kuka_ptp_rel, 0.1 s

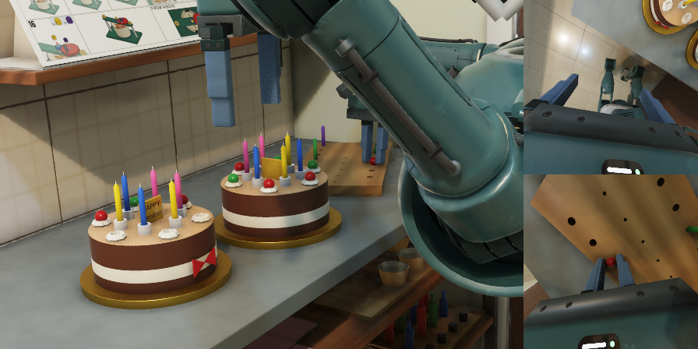R joints 100 90 -96 83 97 -93 -77, 376 -568 37, 5 13 -99, 94 -34 0, 22. L joints 155 43 -112 110 141 -100 62, 307 173 287, 0 0 -100, 0 -100 0, 110. Torso joints 281. Base. Camera -16 891 427, 39 -88 -27, -92 -38 -6

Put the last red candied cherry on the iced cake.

R: PTP_REL {A1 -0.06, A2 0.08, A3 -0.01, A4 0.12, A5 0.00, A6 0.11, A7 0.04}
R: GRIP(20.6)
